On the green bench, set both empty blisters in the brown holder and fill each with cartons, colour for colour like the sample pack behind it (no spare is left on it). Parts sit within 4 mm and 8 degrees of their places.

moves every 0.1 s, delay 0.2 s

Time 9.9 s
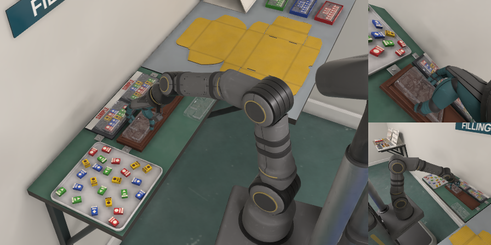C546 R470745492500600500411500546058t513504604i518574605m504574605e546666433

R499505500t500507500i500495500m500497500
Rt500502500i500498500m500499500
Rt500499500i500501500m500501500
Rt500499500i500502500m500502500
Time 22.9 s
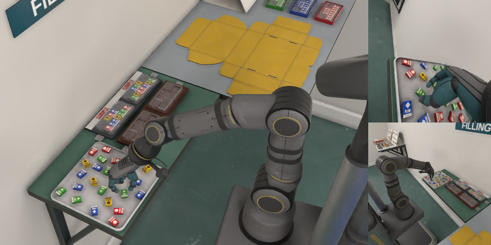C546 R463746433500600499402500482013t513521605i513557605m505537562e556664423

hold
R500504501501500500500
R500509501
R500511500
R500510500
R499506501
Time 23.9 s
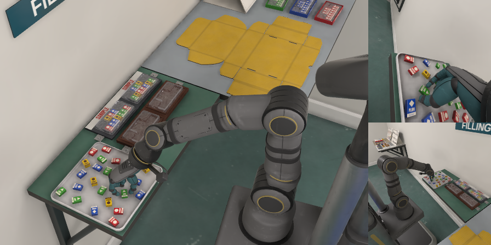C546 R462749433500600500402500482013t513521605i513557605m505537562e554664424

Rt500506500i500497500
R500500500t500505500i500496500
Rt500504500i500496500
Rt500503499i500496499
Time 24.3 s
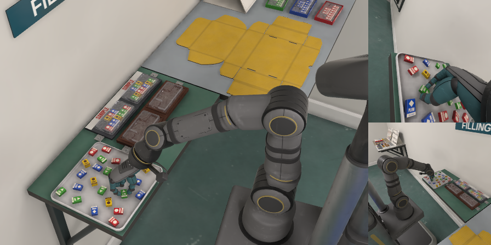C546 R463749433500600500402500482005t513527605i513553605m505537562e554664424

Rt501505498i501495498m500500497
hold
Rt501507498i501494499
Rm500500497
hold
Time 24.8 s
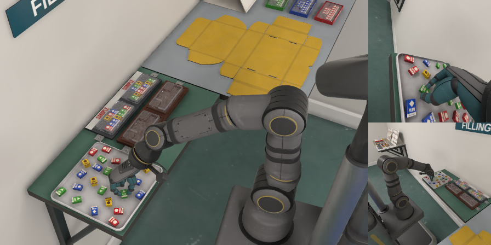C546 R463750433500600500402500482004t513527604i514552605m505537560e554664424

hold
R500493501m500500498
R500486502
R502480509500498501500
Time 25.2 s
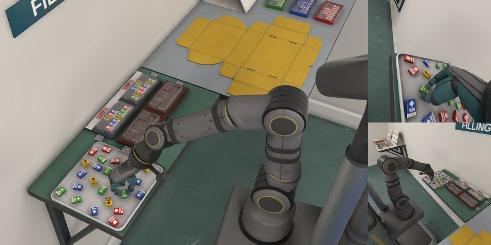C546 R463749433500600500402500482004t513528604i513552606m505537557e554664424

R505480518500495502500
R511482534501489503500
R515485548501484504500
R519490562501480505500
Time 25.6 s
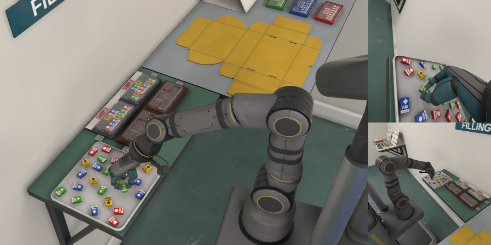C546 R464743437498600501402499479004t513528604i513552606m505537556e557664423

R521496571501477506500
R523499576501476507500
R523500577501475507500
R524500577500475507500
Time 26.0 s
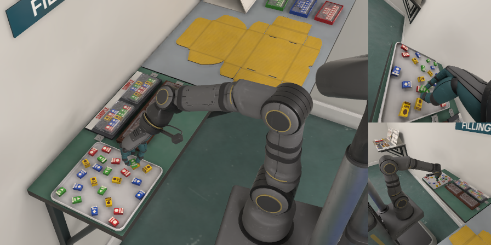C546 R470740458492600500411493455004t513528604i513552606m505537556e550665429

R524500577500475507500
R524501578499475507500
R523502576499475507500
R521505569498477506500
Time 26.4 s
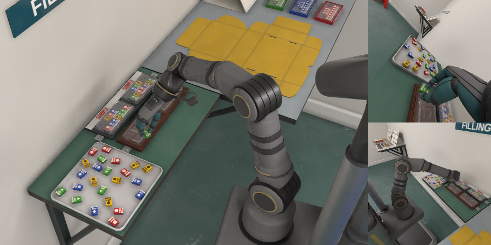C546 R477739485484599497429486431004t513528604i513552606m505537556e536672446

R518507560498480505500
R514508545498485504500
R509507531499490503500
R505505517
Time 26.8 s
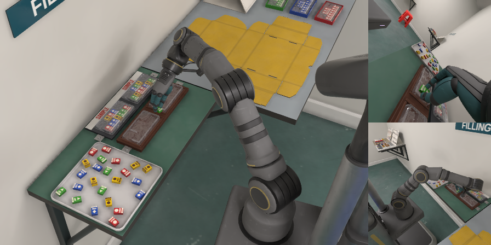C546 R484741509479597489452479415004t513528604i513552606m505537556e531691468

R501502507500498501500
hold
hold
hold
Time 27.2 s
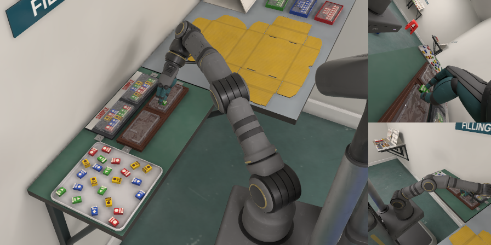C546 R486743515477596486458478412004t513528604i513552606m505537556e531697473

R500500500
hold
R500500499
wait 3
R500502500498500501500
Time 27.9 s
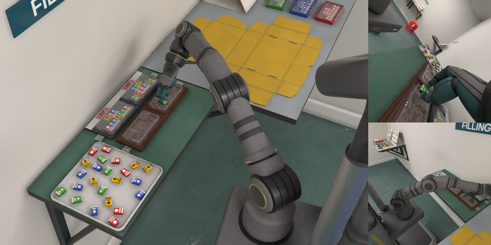C546 R486743515477596487458478412004t513528604i513552606m505537556e531696473

R500504501497500502500
R500506501497500502500
R500506501
R501504499
